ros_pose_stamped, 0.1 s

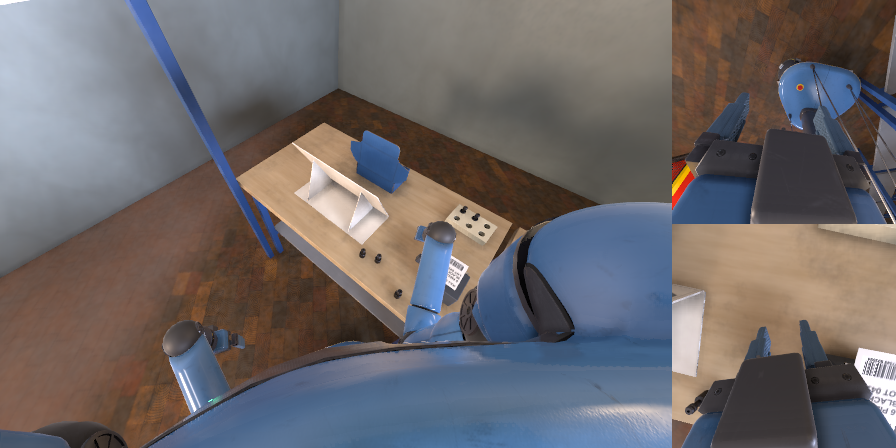R 423 -477 82, 38 -30 -88, -62 -79 0, 44. L 269 282 49, 0 0 -100, 0 -100 0, 94. Base. Head -17 56. Camera 98 -21 839, 53 -16 -83, -29 -96 0
right_pose: {position: {x: 0.4225, y: -0.4766, z: 0.0816}, orientation: {x: 0.915, y: -0.317, z: 0.235, w: 0.082}}
right_gripper: {position: 0.0438}
left_pose: {position: {x: 0.2693, y: 0.2820, z: 0.0486}, orientation: {x: -1.000, y: 0.000, z: 0.000, w: 0.001}}
left_gripper: {position: 0.0940}
base: {forward: 0.0000, left: 0.0000, turn_left: 0.000}
head: {pan: -0.299, tilt: 0.978}

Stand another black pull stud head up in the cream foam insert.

right_pose: {position: {x: 0.4244, y: -0.4230, z: 0.0864}, orientation: {x: 0.921, y: -0.302, z: 0.236, w: 0.074}}
left_pose: {position: {x: 0.2694, y: 0.2820, z: 0.0489}, orientation: {x: -1.000, y: 0.000, z: 0.000, w: 0.000}}
base: {forward: -0.0001, left: 0.0001, turn_left: 0.000}
head: {pan: -0.296, tilt: 0.978}
